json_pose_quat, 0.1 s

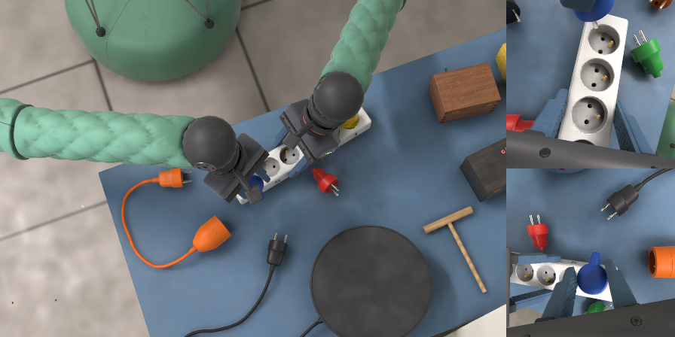R 910 -9 911, 21 25 -95, 45 -88 -14, 35. L 863 71 835, 7 -52 -85, -99 -14 0, 54. Camera 1304 -105 2395, -28 7 -96, 39 92 -5
{"right": {"position": [0.910, -0.009, 0.911], "rotation": [0.100, -0.962, -0.218, -0.131], "gripper": 0.035}, "left": {"position": [0.863, 0.071, 0.835], "rotation": [0.181, 0.726, -0.630, 0.208], "gripper": 0.054}}

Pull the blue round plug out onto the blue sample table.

{"right": {"position": [0.932, -0.002, 0.903], "rotation": [0.105, -0.971, -0.211, -0.042], "gripper": 0.000}, "left": {"position": [0.863, 0.071, 0.833], "rotation": [0.181, 0.726, -0.631, 0.206], "gripper": 0.044}}
